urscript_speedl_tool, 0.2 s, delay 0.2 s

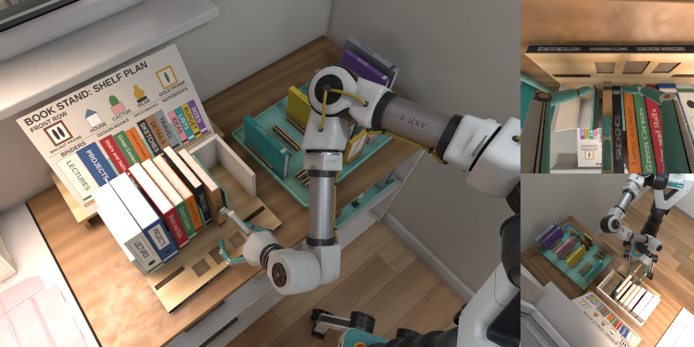R -79 925 402, -50 62 61, -86 -39 -31, 73, tips 0 -43 200, 37 21 200, -38 22 200. Base. Camera 1007, 0 85 52, 100 0 0

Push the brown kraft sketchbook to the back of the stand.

speedl(in_tool([-0.035, 0.021, 0.050, 0.00, 0.00, 0.00]), a=5)
rq_move(145)
set_thumb([0.000, 0.000, 0.000])
set_index([0.000, 0.000, 0.000])
set_middle([0.007, -0.002, 0.001])
set_base([0.000, 0.000, 0.00])
